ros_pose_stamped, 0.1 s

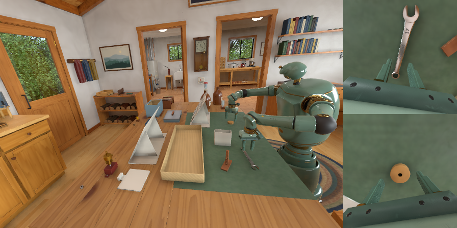R 543 -121 47, 0 0 -100, -78 63 0, 81. L 524 383 57, 0 0 -100, 99 13 0, 40. Base. Camera 803 1242 630, 22 -91 -36, -98 -21 -8
right_pose: {position: {x: 0.5428, y: -0.1213, z: 0.0469}, orientation: {x: 0.431, y: -0.902, z: 0.000, w: 0.003}}
right_gripper: {position: 0.0815}
left_pose: {position: {x: 0.5239, y: 0.3825, z: 0.0567}, orientation: {x: 0.658, y: 0.753, z: 0.000, w: 0.001}}
left_gripper: {position: 0.0400}
base: {forward: 0.0000, left: 0.0000, turn_left: 0.000}

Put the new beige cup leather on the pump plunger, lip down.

right_pose: {position: {x: 0.5419, y: -0.1215, z: 0.0246}, orientation: {x: 0.432, y: -0.902, z: 0.001, w: 0.002}}
left_pose: {position: {x: 0.5229, y: 0.3882, z: 0.0238}, orientation: {x: 0.658, y: 0.753, z: 0.002, w: 0.003}}
base: {forward: -0.0001, left: -0.0002, turn_left: 0.000}
